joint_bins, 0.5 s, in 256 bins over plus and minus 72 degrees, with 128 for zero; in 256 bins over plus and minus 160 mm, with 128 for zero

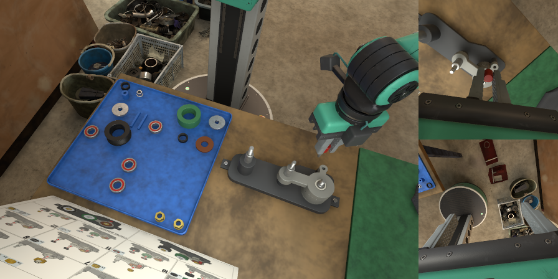R joints 117 76 -84 122 -66 113 -128, 398 -379 1161, 0 0 -100, 0 -100 0, 110. L joints 115 80 -115 123 -86 88 78, 443 410 971, 0 -1 -100, -60 80 0, 14. Torso joints 604. Camera 822 317 1472, -48 -20 -85, -45 89 4

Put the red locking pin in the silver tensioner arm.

128 128 128 128 128 128 128 255 125 132 127 126 125 126 122 1 128
